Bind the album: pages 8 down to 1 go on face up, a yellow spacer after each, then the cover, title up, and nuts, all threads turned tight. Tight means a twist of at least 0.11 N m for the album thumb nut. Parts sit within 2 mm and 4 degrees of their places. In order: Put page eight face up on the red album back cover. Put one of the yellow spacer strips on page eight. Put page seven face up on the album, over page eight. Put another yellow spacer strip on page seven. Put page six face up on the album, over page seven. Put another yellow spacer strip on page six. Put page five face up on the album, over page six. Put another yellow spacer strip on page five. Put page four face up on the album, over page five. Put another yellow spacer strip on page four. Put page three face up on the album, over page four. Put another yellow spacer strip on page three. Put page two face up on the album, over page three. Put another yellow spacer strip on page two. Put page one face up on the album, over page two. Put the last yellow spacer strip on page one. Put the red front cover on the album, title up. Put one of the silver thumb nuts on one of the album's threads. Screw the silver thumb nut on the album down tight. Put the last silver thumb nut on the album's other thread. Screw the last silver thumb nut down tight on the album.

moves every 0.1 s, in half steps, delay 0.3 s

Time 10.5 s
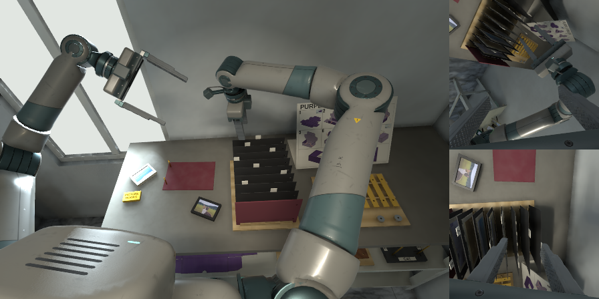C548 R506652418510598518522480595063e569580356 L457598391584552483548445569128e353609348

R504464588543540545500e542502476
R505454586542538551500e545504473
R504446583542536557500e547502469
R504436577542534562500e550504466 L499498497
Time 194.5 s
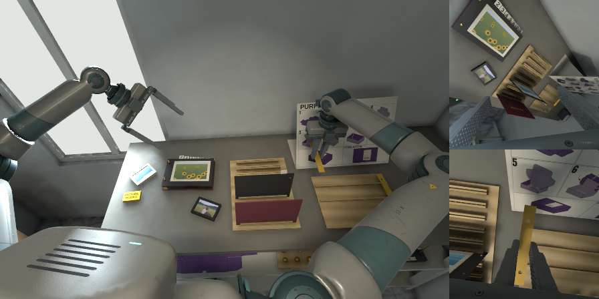C548 R575685408500600501600500499020e608614329 L444632401563578503555453570126e343602341

R326498526 L511386461512534468500
R324502525501502503500 L506430474
R323506523e386504586
R323508523e380502582 L501486492501504496500
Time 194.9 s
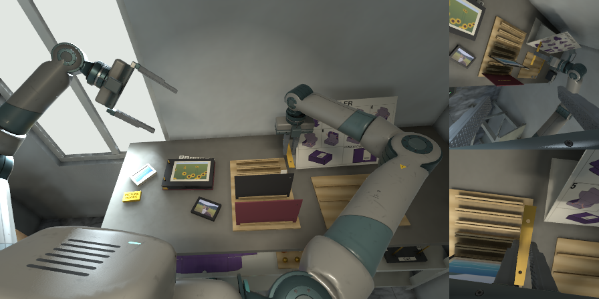C548 R544683414500600500600500498020e593611346 L447604392580559489557433548126e344601342

R323510523e370500578
R326516522
R326518522
R327522520
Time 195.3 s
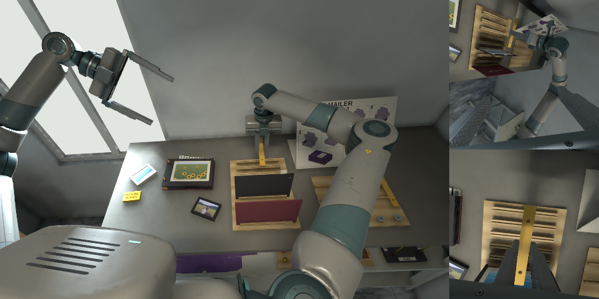C548 R520684418500600500600500498020e580611356 L447597390582555485555428542126e344601342

R327526520500502500500
R327530518e337526543
R328534516e332524533
R331538515e330526523
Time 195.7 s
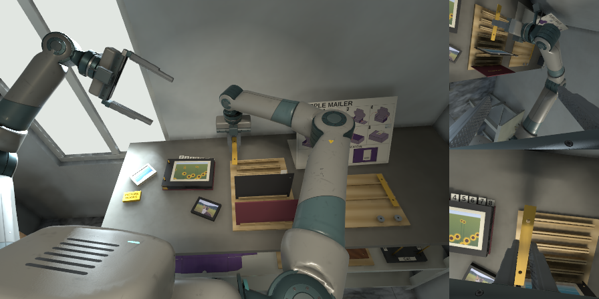C548 R493687422500600500600500497020e559613367 L447597390583554485555428542126e345602342

R331542515e324534510
R335544515e318536499
R342544513
R365540509
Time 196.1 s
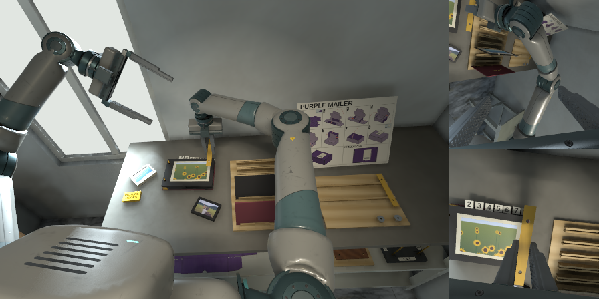C548 R466693426500600499600500496020e534616374 L447597390583554485555428542126e345602342

R395532506
R437520503504500501500
L503498497
hold
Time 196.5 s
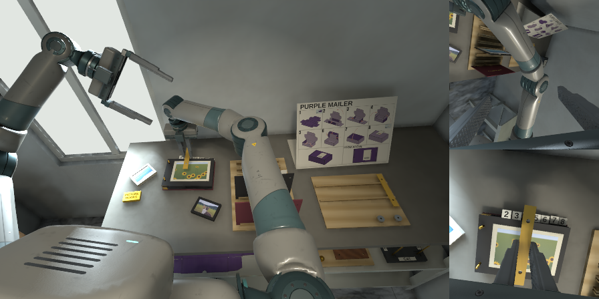C548 R439700429500600499600500496020e500623373 L447597390583554485555428542126e345602342

hold
hold
hold
hold
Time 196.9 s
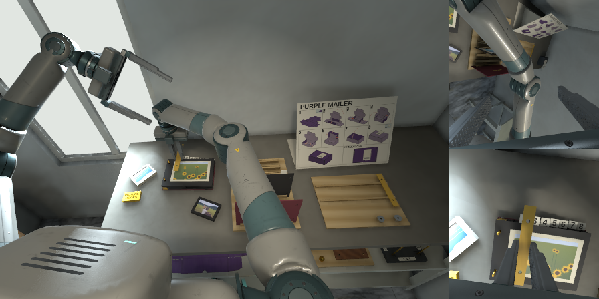C548 R433702429500600501600500496020e496624372 L447597390583554485555428542126e345602342

hold
L505498498
R506498496 L507498498
L507498498
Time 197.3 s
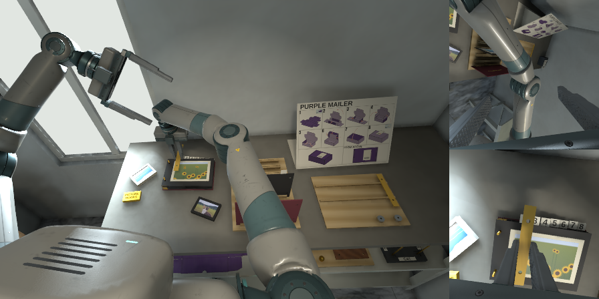C548 R433702429500600501600500496020e496624372 L447597390583554485555428542126e345602342

hold
R505498498
hold
L503498497
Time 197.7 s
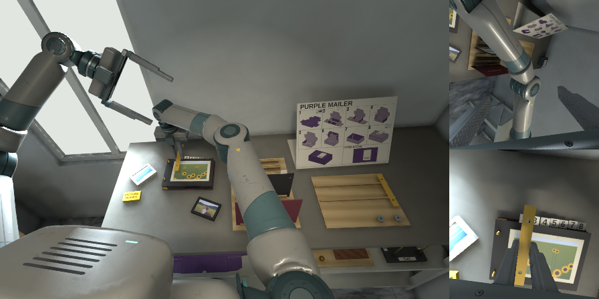C548 R433702429500600501600500496020e497624372 L447597390583554485555428542126e345602342

hold
R498500493
R483506483
R464512471
R446518462
R440520457
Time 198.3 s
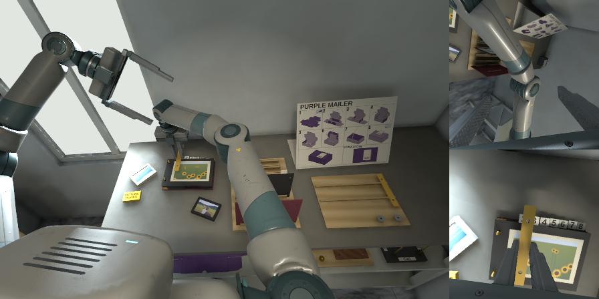C548 R433703429500600501600500496020e496624372 L448597390583554485555428542126e345602343

R440520457
R444520461500502500500
R460516471
R476514480
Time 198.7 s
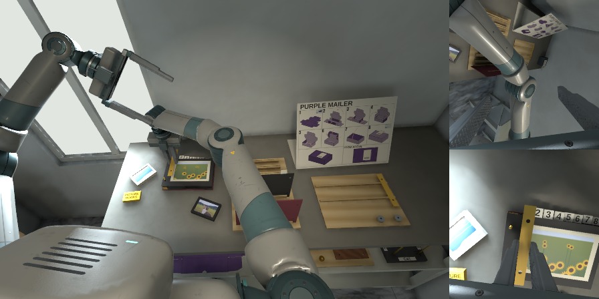C548 R425706424500600500600500496020e492626370 L447597390583554485555428542126e345602343

R489510489500500500500
R498510493
R501510496
R503514497
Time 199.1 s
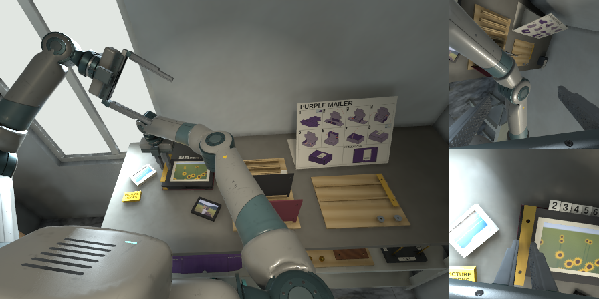C548 R418709420500600500600500496020e486629368 L447597390583554485555428542126e345602343

R503520497
R503524497
R503518497
R503510497
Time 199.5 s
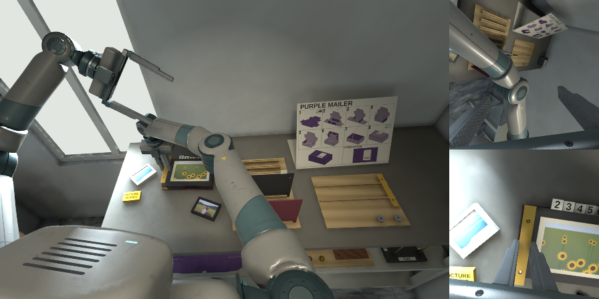C548 R418711420500600500600500496020e485630368 L448597390583554485555428542126e345602343

hold
hold
hold
R503496497500500500510
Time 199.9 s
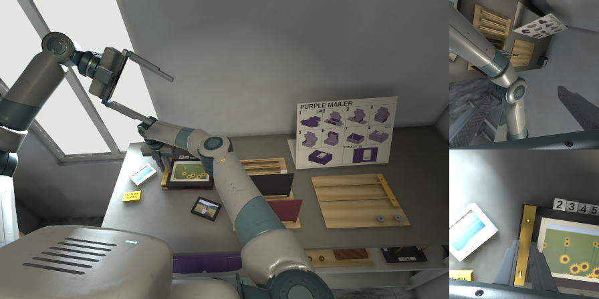C548 R418714420500600500600500496020e484632367 L447597390583554485555428542126e345602343

R503496497500500500506
hold
hold
R501490496e491492496
R503466497
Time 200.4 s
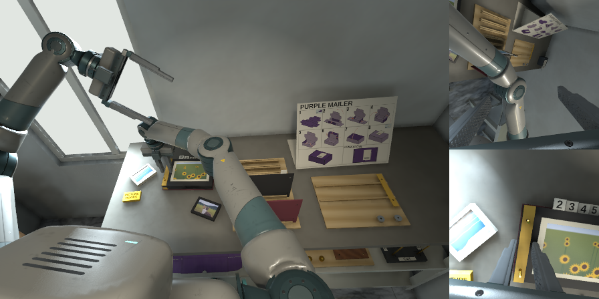C548 R418714420500600500600500496026e484632367 L447597390583554485555428542126e345602343

R510438495500494500500
R532414489496480499500
R559398480493460495500
R592394469490438494500e592434530
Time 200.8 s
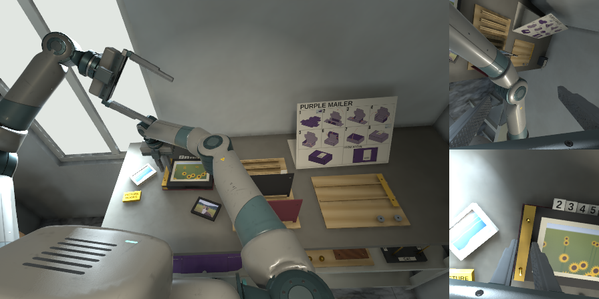C548 R418712420500600500600500496026e484630367 L447597390583554485555428542126e345602343

R614392461488420491500
R632400453487406490500
R643408449485400490500
R650418445483400489500
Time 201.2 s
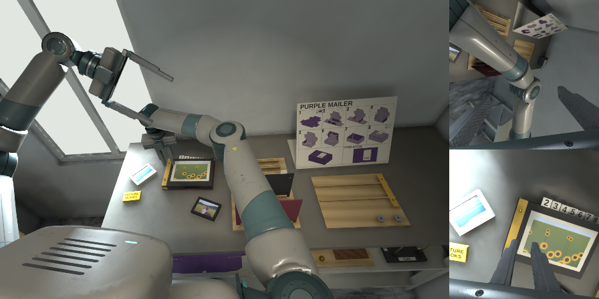C548 R429695416503600497597497524026e499619372 L448597390583554485555428542126e345602343

R654428442483402489500e628454503
R656436441484408487500
R659444440485412488500
R660450438487418489500
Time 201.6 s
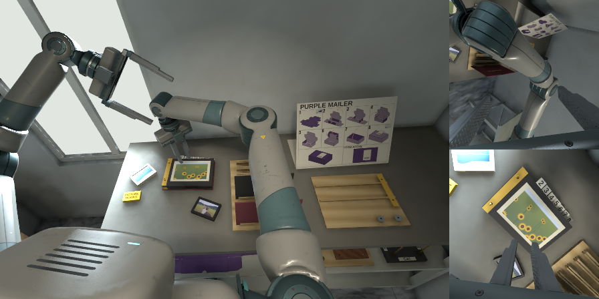C548 R448683409510599494576496565026e515612374 L448597390583554485555428542126e345602343

R662456439487426490500
R660460438488436491500e638476466
R660464436490446494497e637470457
R658470437491454494500e635454446
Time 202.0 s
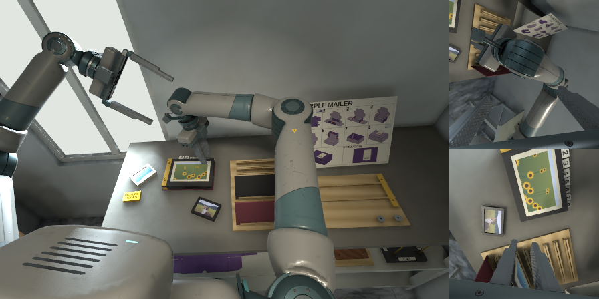C548 R475673399519598495533499594026e542604372 L448597390583554485555428542126e345602342

R646480441491462494500e625464444
R615504453493472495500
R577522468495482496500
R541526482
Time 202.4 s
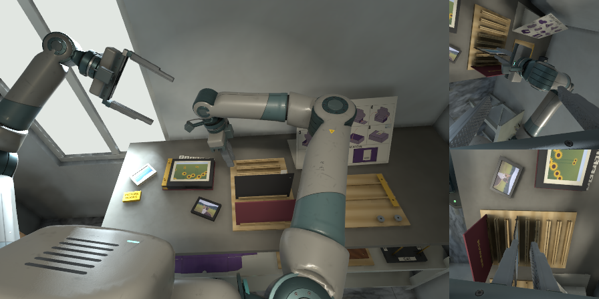C548 R497669391523597496509502600023e559600366 L448597390583554485555428542126e345602343

hold
hold
hold
hold
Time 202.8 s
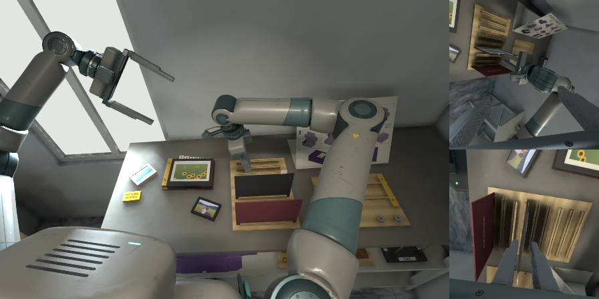C548 R509671386525597497499504600023e572599360 L448597390583554485555428542126e345602343

hold
hold
R498498499
hold
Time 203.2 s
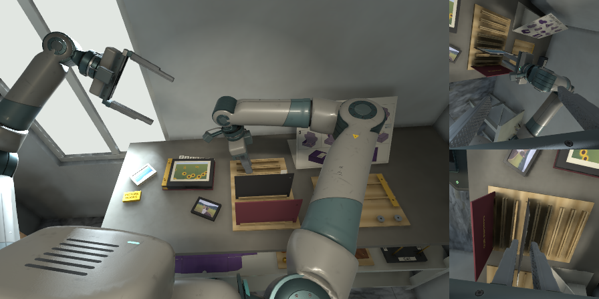C548 R509672386525597496499504600023e572599360 L448597390583554485555428542126e345602343

R498498499
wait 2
R507524498
R515552500502498501500
R522578498
R526590495
R526590495
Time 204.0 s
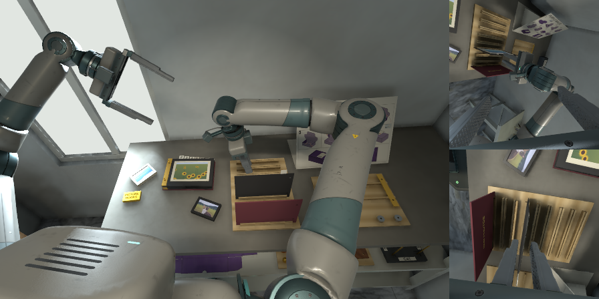C548 R509672386525597496499504600023e572600360 L448597390583554485555428542126e345602343

R522580494e512540498
R515554495e504528500
hold
R501510496500500500500
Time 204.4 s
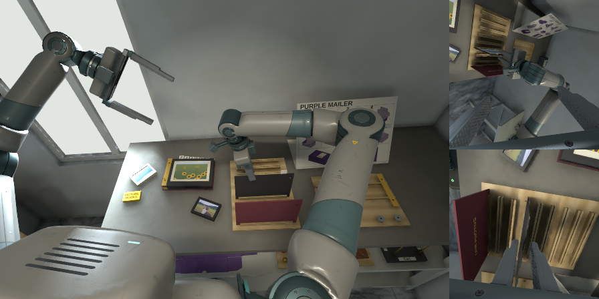C548 R513686386525597497498504600023e575607359 L448597390583554485555428542126e345602343

R501500498500500500477
hold
hold
hold
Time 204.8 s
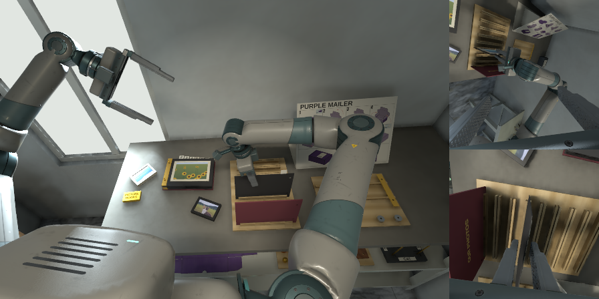C548 R515693385525597497498504600023e576611359 L448597390583554485555428542126e345601343

hold
hold
R497476501 L511510504501502498500
R497452503 L523526511
R492424503 L541544521501504496500
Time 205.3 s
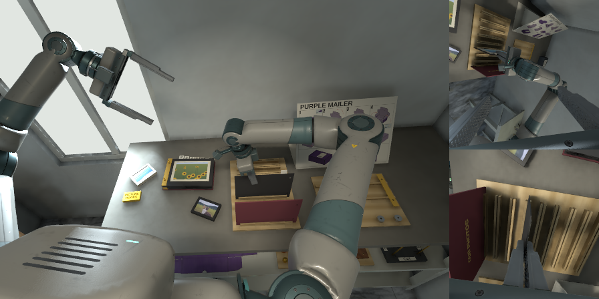C548 R515693385525597497498504600004e576611359 L448597390583554485555428542126e345601343

R488406504 L551556524
R478380502e480438503 L553552519
R471360502e471424504 L546542508
R465344501e463406501 L530524501
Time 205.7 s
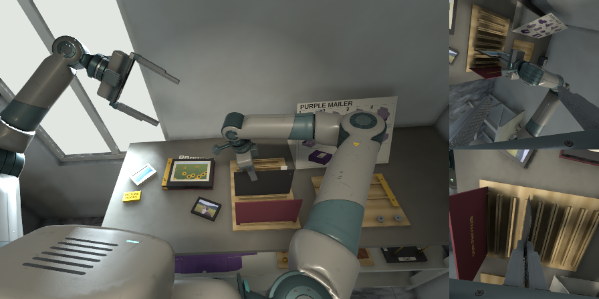C548 R514685386525597497498504600004e576608359 L452602393583554484555427541126e347604344

R461338502500498500500e459390495 L515510495
R457338500500490504500e464394488
R452342501502478512500e475394477
R448358497503456525500e500414468
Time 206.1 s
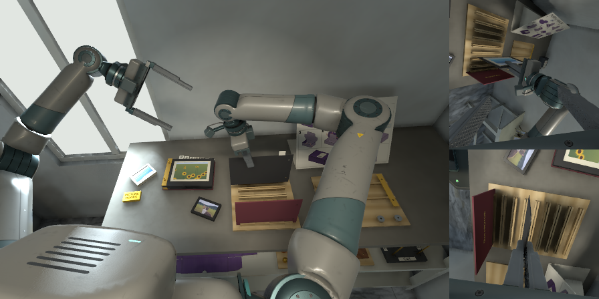C548 R509661387525597497497504600004e572593358 L459608395583553484555427541126e352609347

R442376494504436538500e525446465 L501498498
R437392490506418550500e545482466
R434400487508408557500e554512472
R433402484509402559500e553530480
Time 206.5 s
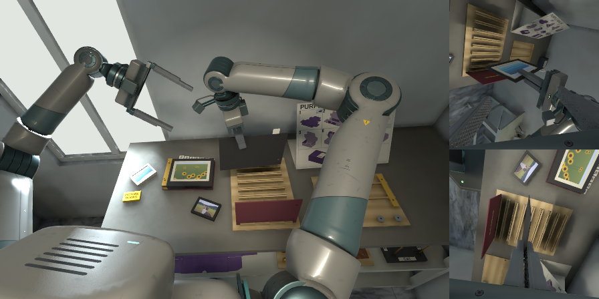C548 R502641387518598501483502599004e569580355 L459608395583553484555427541126e352609347

R432402482509400559500e542548493
R433402480509400559500
R436402477509402559500
R442410477508410555500
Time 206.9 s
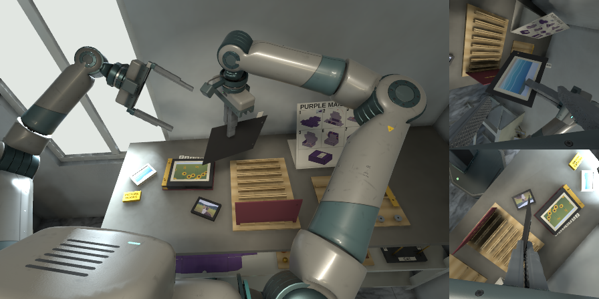C548 R491623385481598505435484575004e579580350 L459608395583553484555427541126e352609348

R450420478508422550500
R460438482506438539500
R471454486504454527500
R483472489502472516500
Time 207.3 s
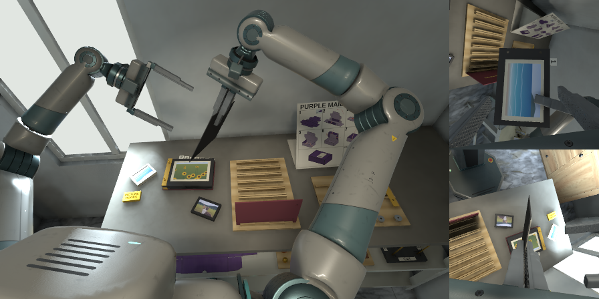C548 R483610383456589494417461539004e580586351 L459608395583553484555427541126e352609348

R490484492
hold
hold
hold
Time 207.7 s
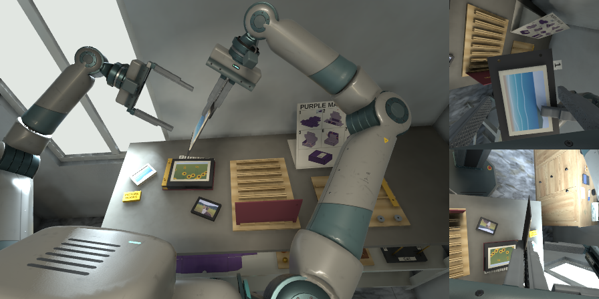C548 R478603381445582484417448517004e578591354 L459608395583553484555427541126e352609348

hold
hold
hold
R497498497 L495500496
Le500498500
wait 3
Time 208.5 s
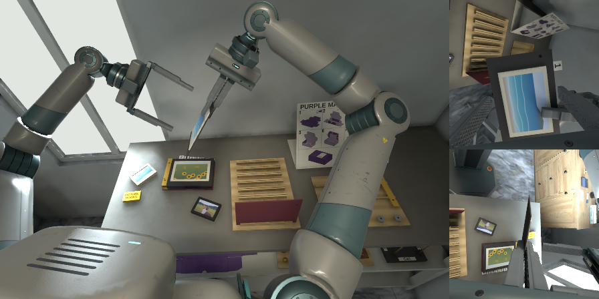C548 R478603381445582483417447516004e578591354 L459608395583553484555427541126e352609348

hold
L519508497501502498500
L541522495
L561534492
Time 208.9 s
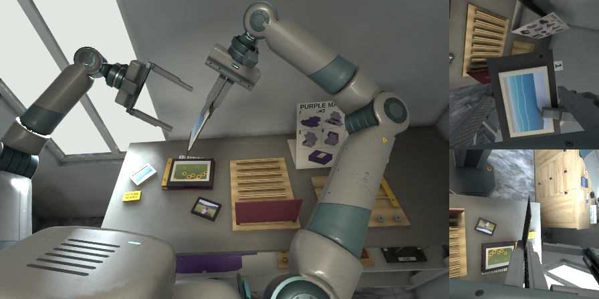C548 R478603381445582483417447516004e578591354 L459609395583553484555427541126e351608347

L568540490e532522517
L558534489
L543526489
L525514491
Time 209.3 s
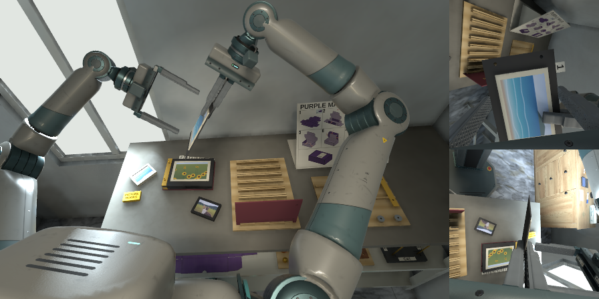C548 R478603381445582483417447516004e578591354 L465612394583553483554426540126e354610349

L511506494
hold
L500500496500500500475
hold
